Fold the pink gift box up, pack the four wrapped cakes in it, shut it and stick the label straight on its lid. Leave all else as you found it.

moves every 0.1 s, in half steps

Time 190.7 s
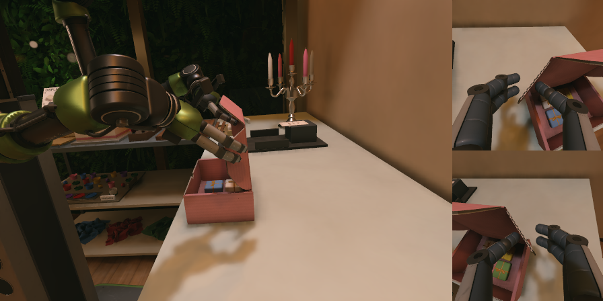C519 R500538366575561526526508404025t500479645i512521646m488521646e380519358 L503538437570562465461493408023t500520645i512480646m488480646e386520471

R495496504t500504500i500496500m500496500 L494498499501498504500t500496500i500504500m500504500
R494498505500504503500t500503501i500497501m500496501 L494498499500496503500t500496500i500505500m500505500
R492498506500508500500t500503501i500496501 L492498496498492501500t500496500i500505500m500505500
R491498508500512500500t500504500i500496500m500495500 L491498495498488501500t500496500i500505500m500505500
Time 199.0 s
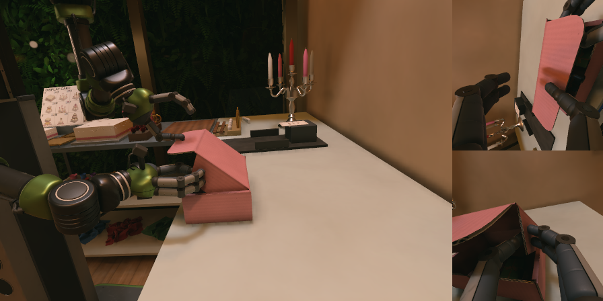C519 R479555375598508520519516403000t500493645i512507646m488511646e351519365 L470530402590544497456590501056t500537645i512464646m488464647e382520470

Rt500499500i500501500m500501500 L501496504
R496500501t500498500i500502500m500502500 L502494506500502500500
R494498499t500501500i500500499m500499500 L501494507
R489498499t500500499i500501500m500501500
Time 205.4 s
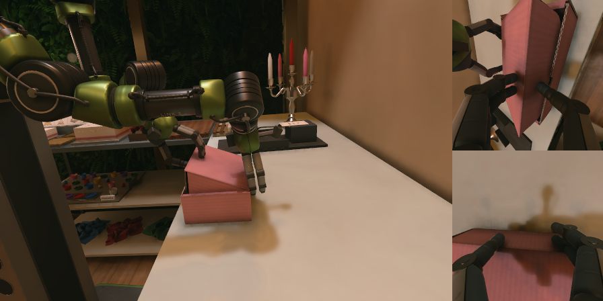C519 R511567393512599511508510401074t500454646i512545647m488546646e420503365 L473554402564577497423564502030t500523645i512476646m488476646e390519462

Rt500501499i500501500m500499500 L473516502501500507500t500500499i500500499m500500499
Rt500497500i500503500m500501500 L470518501t500502500i500499500m500499500
Rt500492500i500506500m500505500 L473522502501500504500t500501500i500501500m500501500
L478530502t500502500i500500499m500501500
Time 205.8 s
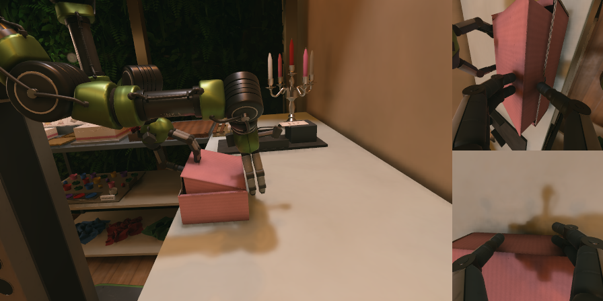C519 R511567393512599511508510401080t500451645i512548647m488548647e420503365 L469558402562579498422562503034t500524644i512473647m488473647e389520464

L486538501t500504500i500498499m500498499
L490540500
L493538501
L496532501
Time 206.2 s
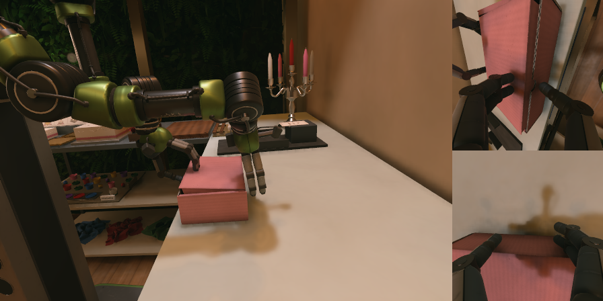C519 R511567393512599511508510401085t500448645i512550647m488550646e420503365 L467564402562579498421562503040t500527644i512470646m488470646e387520465

L498526501
hold
hold
hold
hold
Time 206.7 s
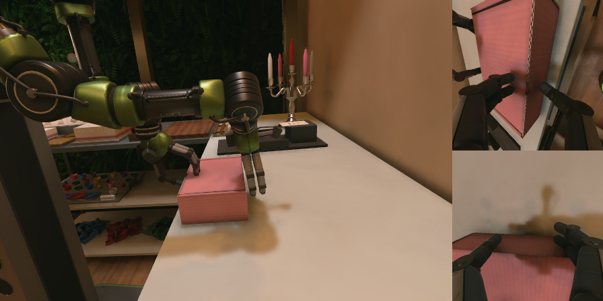C519 R511567393512599511508510401085t500448645i512550647m488550646e420503365 L467567403562579498421562503040t500527644i512470646m488470646e387520465

R503472500 L487490500499498496500i500501500m500501500
R508448501 L476480499500498490500m500502501
R510426500 L468462503498498481500t500501500
R506422498t500501500m500499500 L466450509498498476500t500501501i500502501
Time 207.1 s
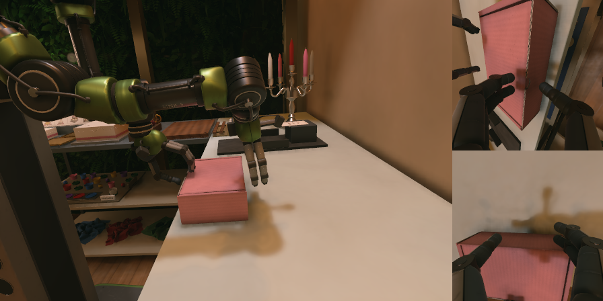C519 R513559393512599511508510401085t500448645i512550647m488550646e420503365 L464563403567575498426567502039t500528645i512471646m488472646e384520468

R490430485497500500500t500505500i500496500m500496500 L471432524499498467500t500498500m500501500
R474442472496504498500t500504500i500497500 L473420540500498462500t500499501m500502500
R452454454493506498500t500506500i500495500m500495500 L478418555500500462500t500496500i500502500m500504500
R436458441492508496500t500509500i500491500m500491500 L481424568499500464500t500491497i500507498m500509498
